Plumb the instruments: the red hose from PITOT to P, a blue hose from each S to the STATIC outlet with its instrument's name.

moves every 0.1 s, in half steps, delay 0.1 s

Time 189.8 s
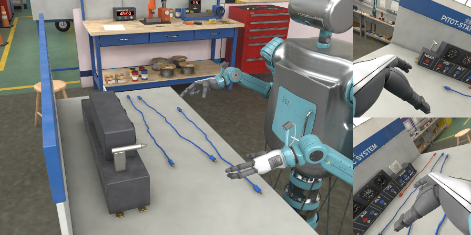C526 R518639583450530418420521556072t515488623i515605624m506543575e629647613 L551650469435549558566498575096t515512623i520394624m504408624e664660465

Lm502537456
Lm501514471
hold
Lm500501494
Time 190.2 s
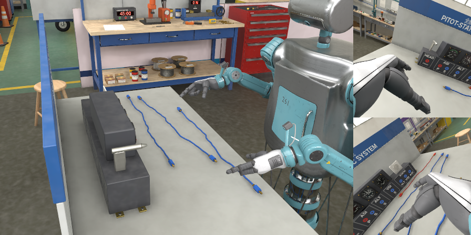C526 R518639583450530418420521556072t515488623i515605624m506543575e629647613 L551650469435549558566498575071t515512623i516396624m506455580e664660465

hold
hold
hold
hold
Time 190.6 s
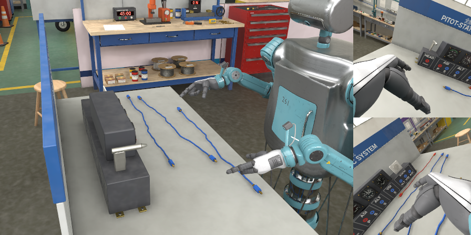C526 R518639583450530418420521556072t515488623i515605624m506543575e629647613 L551650469435549558566498575071t515512623i516396624m506456574e664660465

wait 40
R490502498504496500500t500503501i500492502 L498500496t500498501i500504501e497500486
R478506495508492500500t500508502i500486502 L496500492500502500500t500492501i500509501e495500472
R460512490514484497500t500511501i500484497 L489500488500504500500t500488501i500512500e490500458
R445516484520478497500t500512500i500488494 L487500483498504498500t500487501e486500451
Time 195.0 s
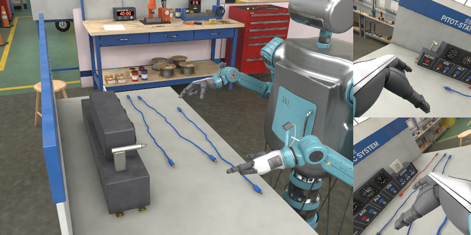C526 R513640582456535417417518552058t515495625i515592625m506543575e623647618 L550650468436549559567498574061t515507624i515406627m506456574e663660460

R435520483524474497500t500510498i500490487 L483500475498506498500t500490500i500503498
R431522483526474499500t500509494i501489485 L481500469498506498500i500505490
R431520481526472501500t500511487i501489488 L476500465498508498500t500499497i500511483
R431520481526472501500t500511484i500497494 L474500463498510498500t500496494i500511483
